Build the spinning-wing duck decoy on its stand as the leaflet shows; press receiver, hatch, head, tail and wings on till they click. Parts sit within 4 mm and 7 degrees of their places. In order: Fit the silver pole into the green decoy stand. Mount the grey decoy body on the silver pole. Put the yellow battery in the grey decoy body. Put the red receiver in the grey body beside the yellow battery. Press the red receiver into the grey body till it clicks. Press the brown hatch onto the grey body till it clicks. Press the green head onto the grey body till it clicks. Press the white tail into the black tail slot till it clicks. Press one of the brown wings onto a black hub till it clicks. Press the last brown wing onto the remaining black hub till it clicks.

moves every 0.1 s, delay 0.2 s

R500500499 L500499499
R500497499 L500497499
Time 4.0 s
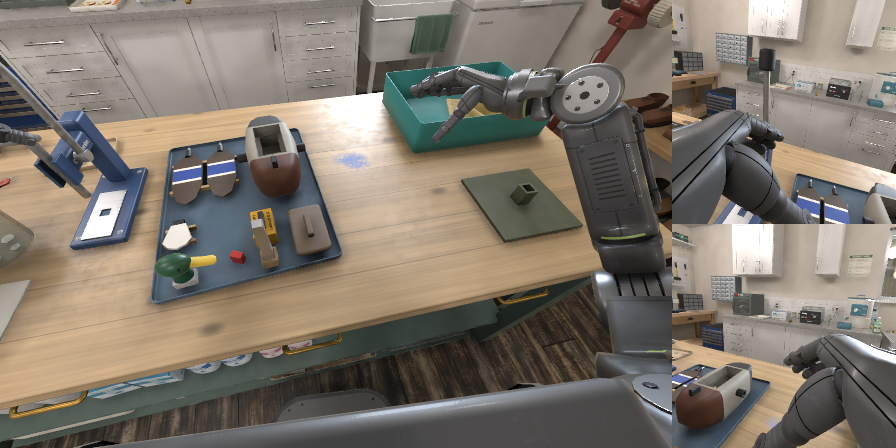C553 R539564355427568504472465590081t513490603i518589604m503590605r489590602l476588586e605590281 L408542316540561568576519438081t513510603i518411604m503411605r489410602l476412586e376535205 E494553

R500491499e500491500 L500490499e500491501
R501481499e500482501 L500481499e500482501
R501472499e500474502 L501472498e499476502
R501467498e500471502 L501468498e499474502
R500468498e499470502 L501468498e499474502
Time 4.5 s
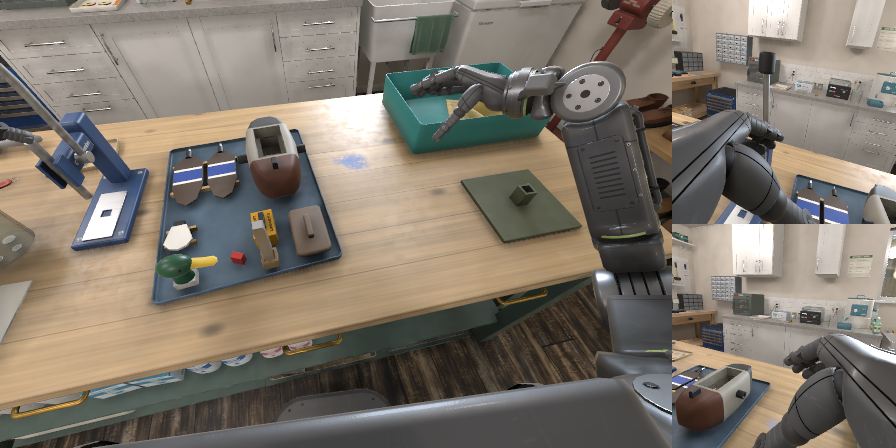C554 R539563355427568503472465590081t513490603i518589604m503590605r489590602l476588586e605589281 L408541316540561568576519438081t513510603i518411604m503411605r489410602l476412586e376534205 E494553

R500469499e499470501 L500469499e499472502
R500470499e499470500 L500470499e500470501
R500473499e500471499 L500473499e500469500
R501480499e500477498 L501480499e501474499
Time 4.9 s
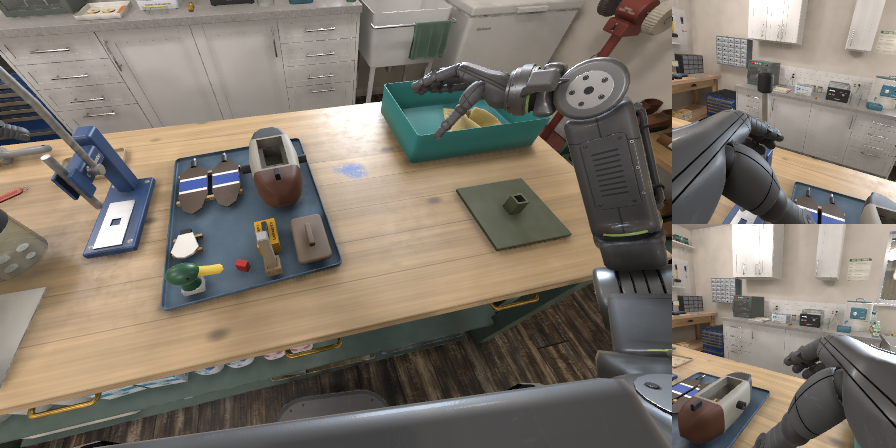C553 R539562355427568503472465590081t513490603i518589604m503590605r489590602l476588586e605588282 L408540316540561568576519438081t513510603i518411604m503411605r489410602l476412586e376535206 E494553

hold
R501495499
hold
hold
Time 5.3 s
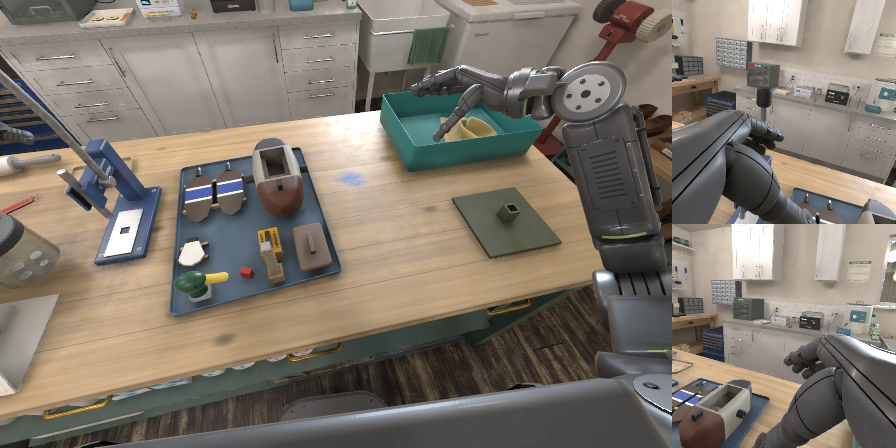C553 R539564355427568503472465590081t513490603i518589604m503590605r489590602l476588586e605590281 L408542316540561568576519438081t513510603i518411604m503411605r489410602l476412586e376535205 E494553

hold
Rr500499500
Ri501500500m501500500r500483501l501493503
Ri502500500r501456489l503469505
Rm502500500r502447464l506449489
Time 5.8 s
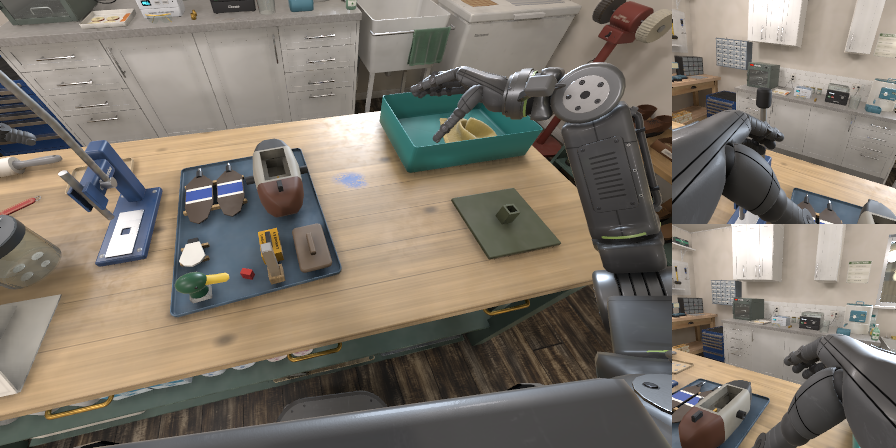C553 R539564355427568503472465590081t513490603i518589604m503590605r489589602l476588586e605590281 L408541316540561568576519438081t513510603i518411604m503411605r489410602l476412586e376535205 E494553

Rr502464455l505454464
Rr501487466l505477460
Rl501497475
Rr500500496l500500494
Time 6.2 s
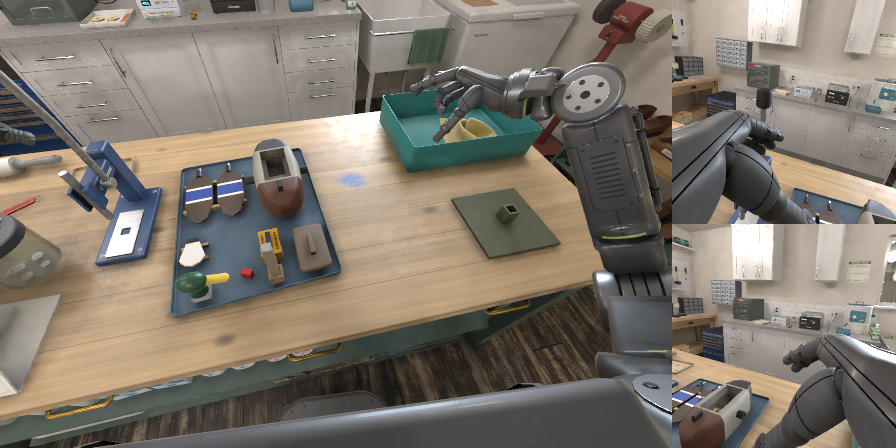C553 R539564355427568503472465590081t513490603i520589604m505590605r491534564l483533566e605590281 L408541316540561568576519438081t513510603i518411604m503411605r489410602l476412586e376535205 E494553

R497501497t500502501i500495501m500497500r500500498l500500498
R479511489497499500500t500508501i500489501m500492500
R459523479494498501500t500511501i500486501m500488500
R442533471491497501500t500512501i500488500m500488500l500500499
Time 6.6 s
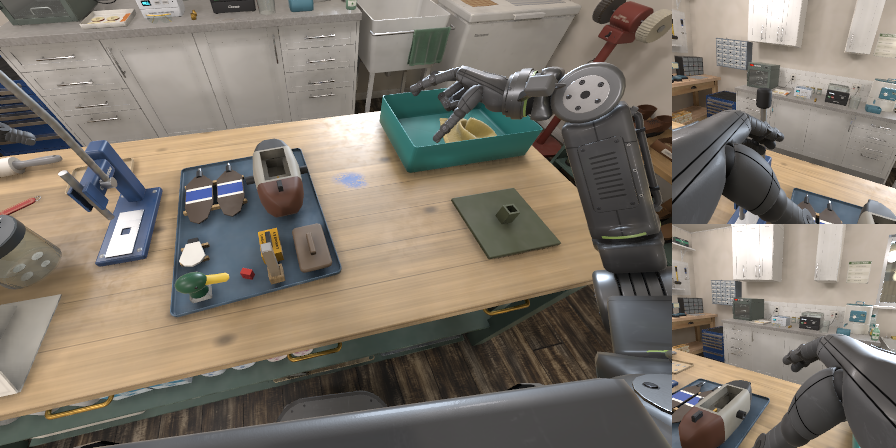C553 R539564354427568503472465590081t513490604i520586605m505588605r491534556l482533551e605590281 L408541316540561568576519438081t513510603i518411604m503411605r489410602l476412586e376535205 E494553

R435537467490497502500t500512500i500489500m500488500
R432539465489497503500t500512500i500489500m500488500
R432540464489497503500t500511500i500496500m500489500
R433540463489497504500t500504500i500496500m500495500
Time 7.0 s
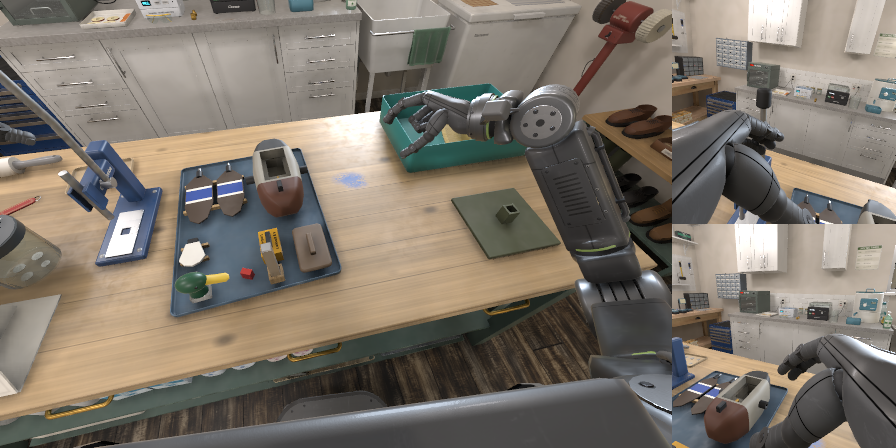C553 R522574346426567495470473592053t513505605i520570606m505573605r491534556l482533550e599597280 L408541316540561568576519438081t513510603i518411604m503411605r489410602l476412586e376535205 E494553

R433541462489498504500t500503500i500498500m500496500
R434541462489499503500t500499500i500499500m500499500e457535491
R434542462489500503500t501515498i500492499m500492498r500500499l500500499
R435543462488501503500t500502500i500499500m500499500r500500499l501500500
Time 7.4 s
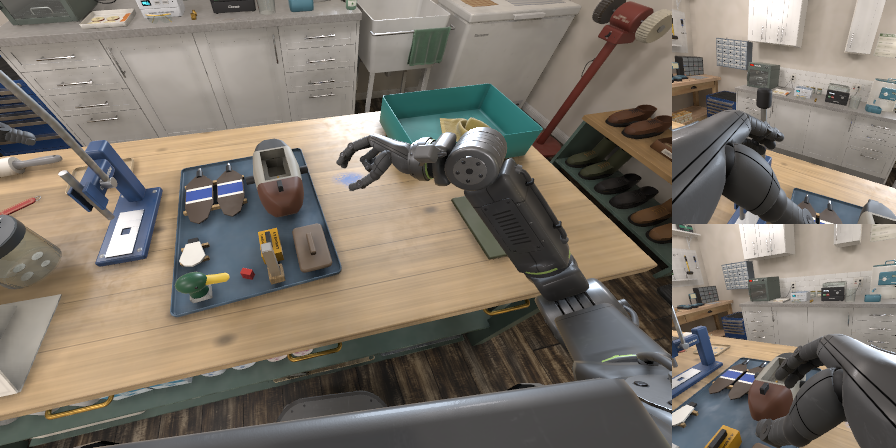C553 R501586335424563486469483593040t513512605i520565606m505565605r491534556l482533550e589607279 L408541316540561568576519438081t513510603i518411604m503411605r489410602l476412586e376535205 E494553

R437543463489502502500t500512498i500494499m500495499
R446539468490503501500t499495500i500503500m500503501r500500501
R457531474492503500500
R473520483
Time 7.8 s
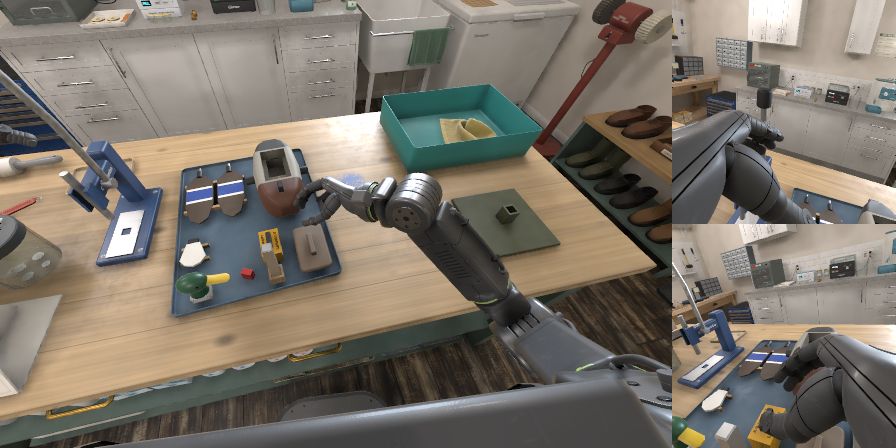C553 R481600324422559479470494595027t513521604i520560605m505560605r492534555l482533550e574617274 L408542316540561568576519438081t513510603i518411604m503411605r489410602l476412586e376535205 E494553

R487511490497501500500
hold
hold
hold
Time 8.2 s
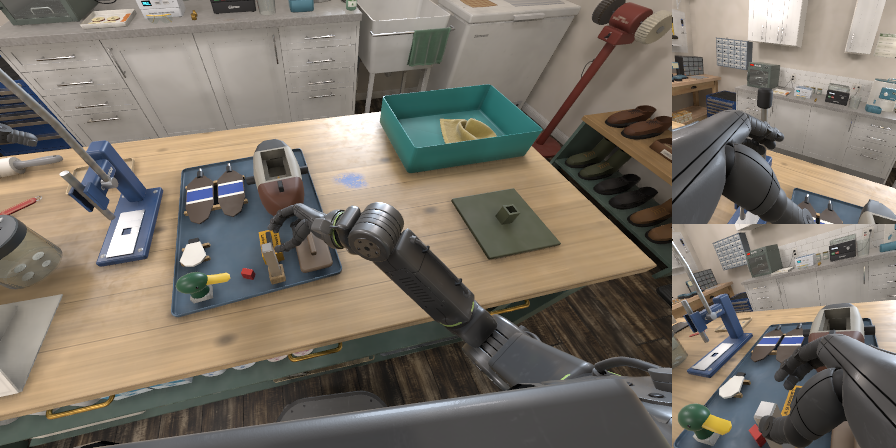C553 R472607319422558477472500596035t512515604i520563605m505563605r492534556l483533550e569620271 L408542316540561568576519438081t513510603i518411604m503411605r489410602l476412586e376535205 E494553

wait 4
R502499499
hold
hold
R497511499
R492522499
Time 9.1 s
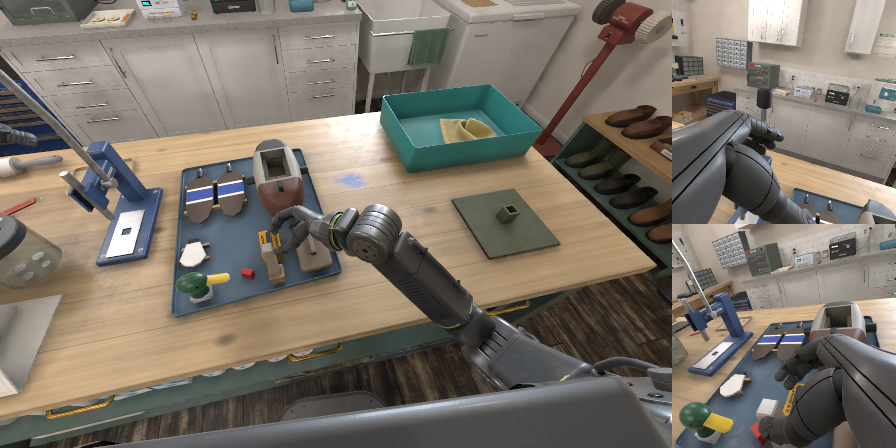C553 R472607319421558477472500596036t512515604i520563605m505563605r492534556l483533550e568620271 L408542316540561568576519438081t513510603i518411604m503411605r489410602l476412586e376535205 E494553

R489529498500499500500
R489528498
R490524497
R492519497
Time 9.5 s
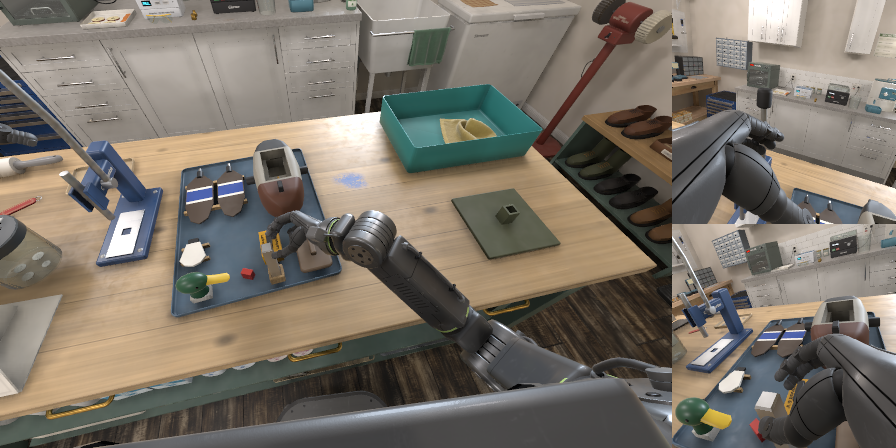C553 R469613318422557477472500596036t512515604i520563605m505563605r492534556l483533550e567622268 L408542316540561568576519438081t513510603i518411604m503411605r489410602l476412586e376535205 E494553

R495513497
hold
hold
hold
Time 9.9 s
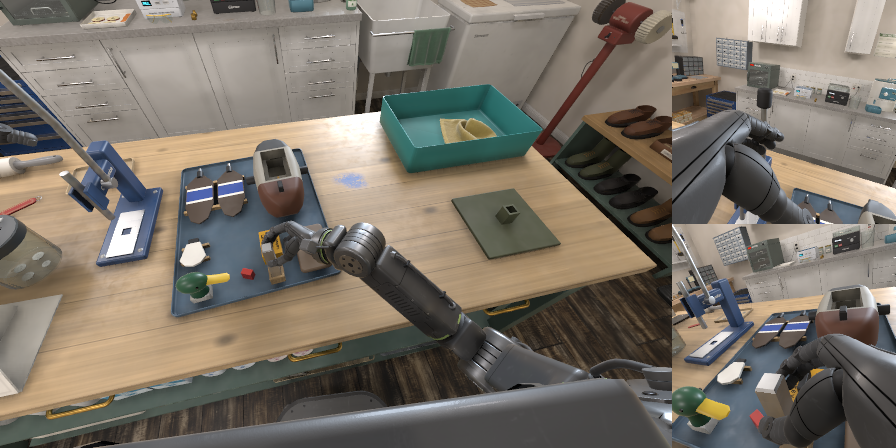C553 R467619318422558476471500596036t512515604i520563605m505563605r492534556l483533550e566623266 L408542316540561568576519438081t513510603i518411604m503411605r489410602l476412586e376535205 E494553

hold
R501499500t500503500i500498500m500497500
R500499501500501501500t500505500i500495500m500495500
Rm500495500
Rt500504500i500496500m500495500
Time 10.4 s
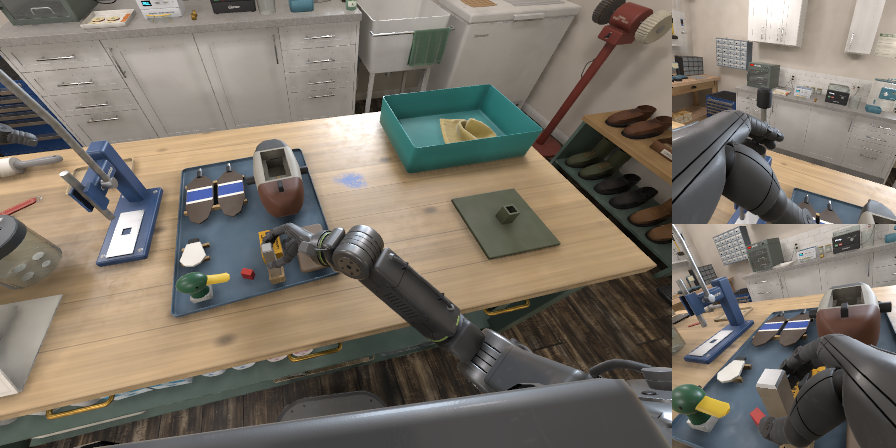C553 R467620318422558476471500596033t512516604i520562605m505562605r492534556l483533550e566623266 L408542316540561568576519438081t513510603i518411604m503411605r489410602l476412586e376535205 E494553

Rt500503500i500496500m500495500
R501500499t500503500i500496500m500495500
Rt500503500i500496500m500495500
Rt500503500i500496500m500495500
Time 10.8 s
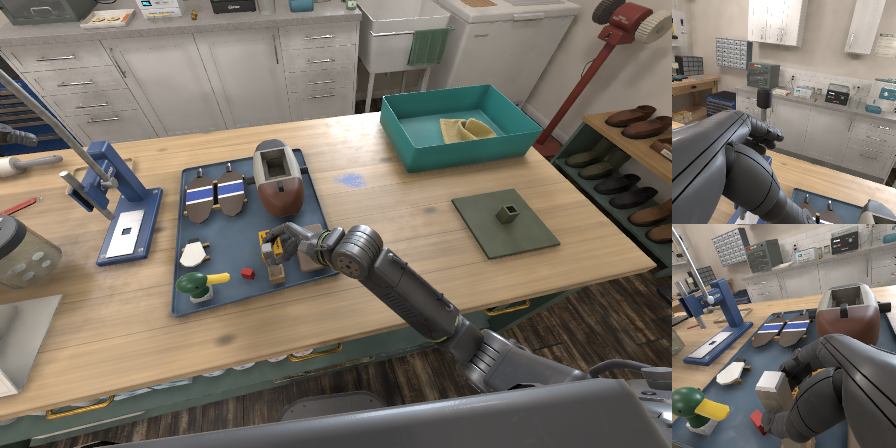C553 R466619318421557477472500596023t512521604i520557605m505555605r492534556l483533550e566623266 L408542316540561568576519438081t513510603i518411604m503411605r489410602l476412586e376535205 E494553

Rt500501500i500496500m500495500
Rt500499500i500495500m500500499
Ri500495500
Rt500503500i500499500m500498499
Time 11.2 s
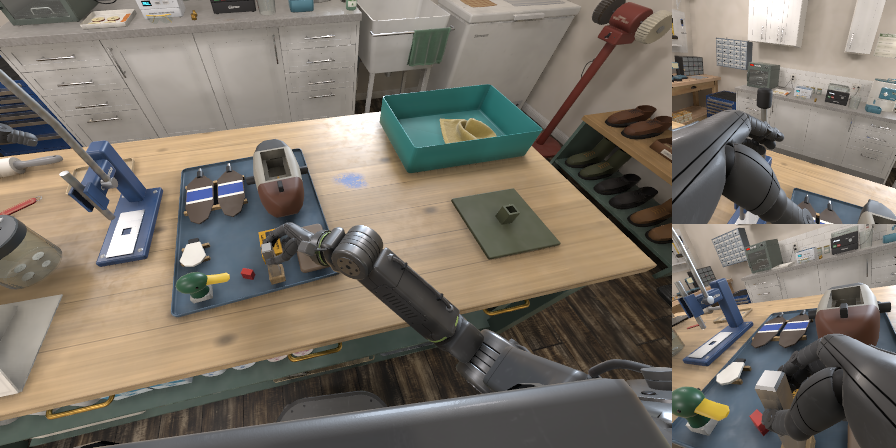C553 R466620318421557477472500596018t513521605i520552605m505551606r492534556l483533550e566623266 L408542316540561568576519438081t513510603i518411604m503411605r489410602l476412586e376535205 E494553

Rt501516496i499496498m500492497r500500498l500500499
Rt503527491i498490496m499486495l500500498
Rt504533485i497485493m499484492r500500497
Rt504531486l501500498
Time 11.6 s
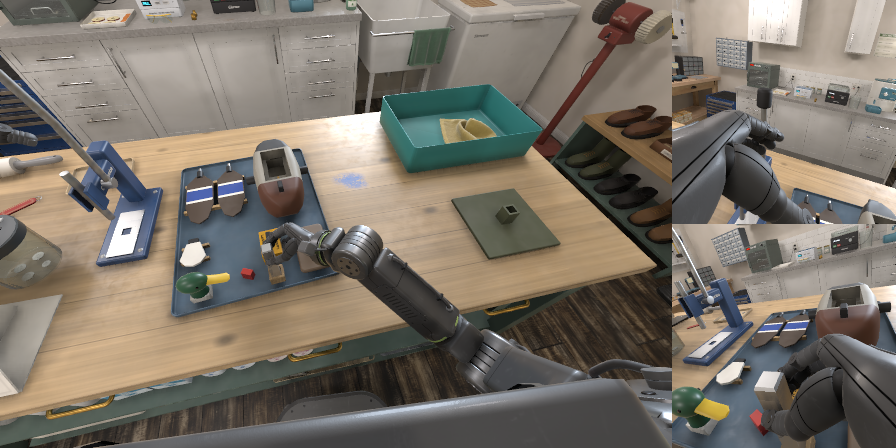C553 R466620318421557477472500596016t513523604i520551605m506551605r492534555l482533550e566623266 L408542316540561568576519438081t513510603i518411604m503411605r489410602l476412586e376535205 E494553

Ri498484493m498483491r500500498l501500498 E498500
Rt503531486i499485494r500500498 E482497
Rr500500498l500500498 E454493
E419488
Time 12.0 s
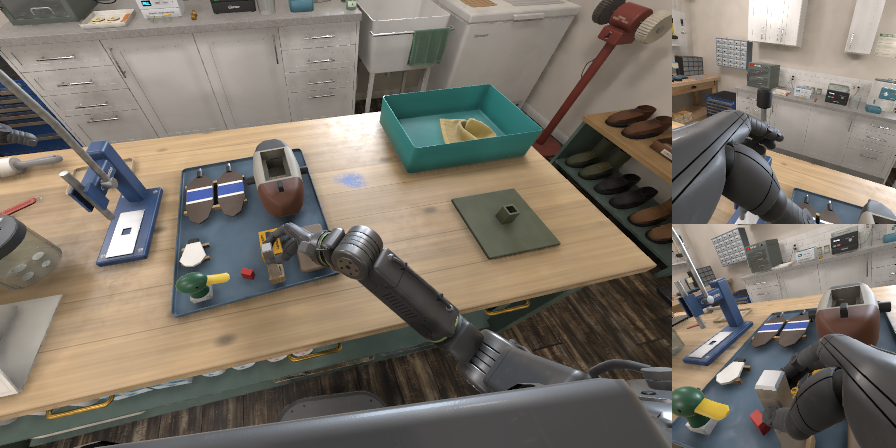C553 R466620318421557477472500596014t513524604i519550605m506550605r492533552l483533547e565623266 L408542316539561568577519439081t513510603i518411604m503411605r489410602l476412586e376535205 E493553

Rm501484492r500500498l500500498 E389483
E372481
Rr500500498l500501498 E371481
E387483
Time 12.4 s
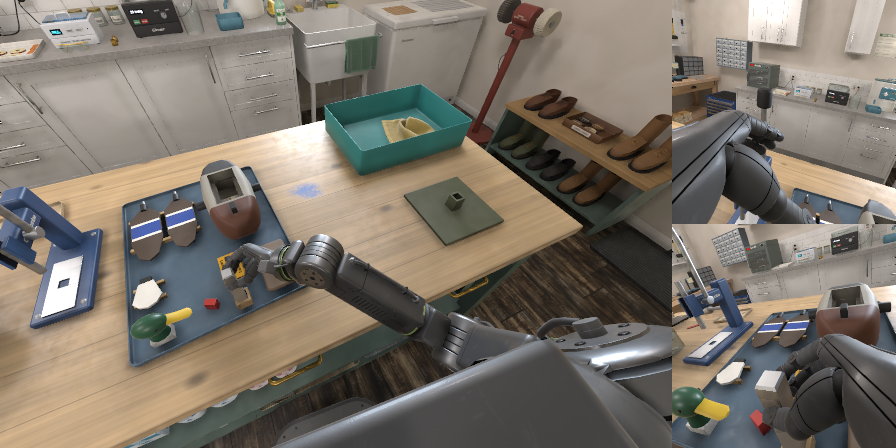C550 R439621301433557452442500581014t513523604i521550605m507550605r492533550l482533545e550624285 L384543280515561578592519467081t513510603i518411604m503411605r489410602l476412586e391536165 E474550

E418488
Ri496486494r500501499l500501499
hold
hold
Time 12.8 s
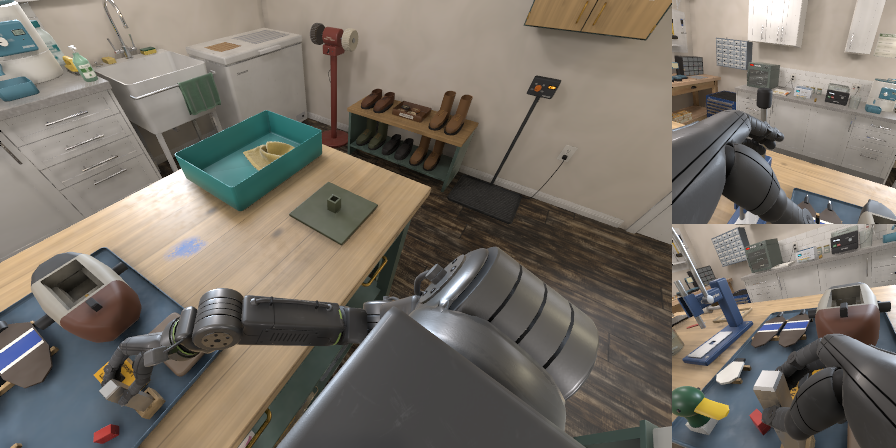C547 R413622266461557428412500548014t513523604i521550605m509550605r492533549l482534544e520626300 L373544223479561576598519511081t513510603i518411604m503411605r489410602l476412586e430538123 E448546

L502499500
Rt504532486m496483491r500501499l500501500
hold
hold
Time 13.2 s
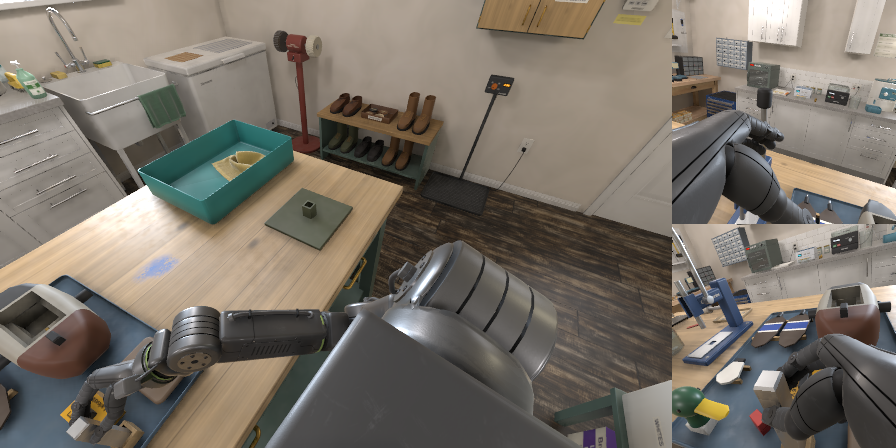C546 R412622262464557426410500544014t513523604i521550605m508550605r492534548l482535543e517626301 L374545218476561575597519515081t513510603i518411604m503411605r489410602l476412586e435538120 E446546

R502489500
R503477503r499501500
R506466513499504500500
R510462527497508501500
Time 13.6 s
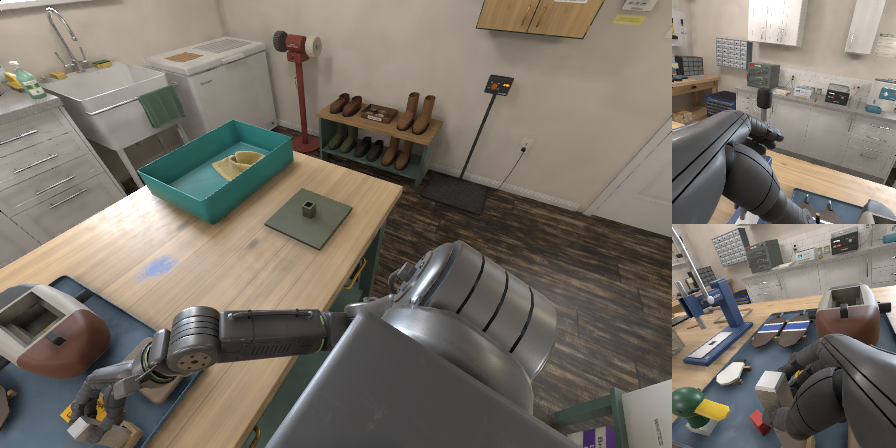C546 R412621262464557426410500544014t513523604i520550605m501549605r492535547l482535543e516626301 L374545218476561575597519515081t513510603i518411604m503411605r489410602l476412586e435538120 E446546

R517466545495514501500
R522474560494518502500
R526481570495522502500t501532486m503485492
R529486575496523502500
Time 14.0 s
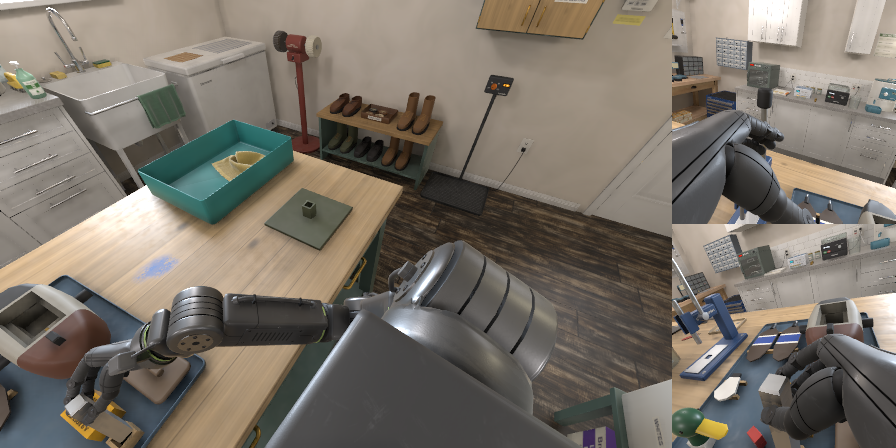C546 R414610271457555428414501552014t515523605i520550605m501548605r491536547l482536543e519625305 L374545218476561575597519515081t513510603i518411604m503411605r489410602l476412586e435538120 E446546

R530489576497524501500
R531492576498524501500
R533493575499524500500
R534494574500524500500
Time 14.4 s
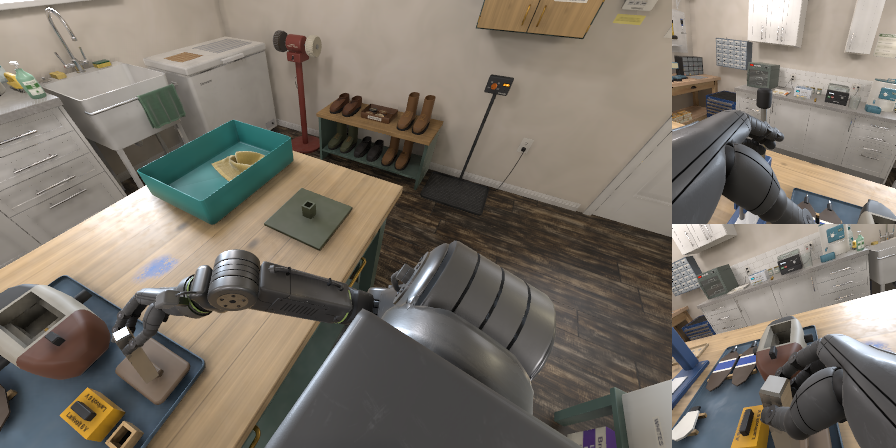C546 R422606294440551438429502570014t514523605i520550605m503549605r491536547l482536543e531623308 L374544218476561575597519515081t513510603i518411604m503411605r489410602l476412586e435538120 E446546

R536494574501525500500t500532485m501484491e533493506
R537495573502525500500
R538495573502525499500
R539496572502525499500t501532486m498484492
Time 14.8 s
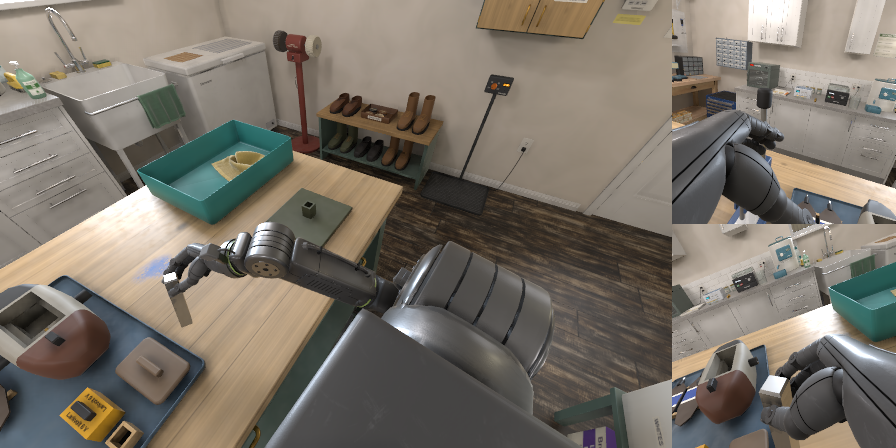C546 R431604317427550455449503586014t513523604i520550605m505549605r491536547l482536543e541621310 L374544218476561575597519515081t513510603i518411604m503411605r489410602l476412586e435538120 E446546

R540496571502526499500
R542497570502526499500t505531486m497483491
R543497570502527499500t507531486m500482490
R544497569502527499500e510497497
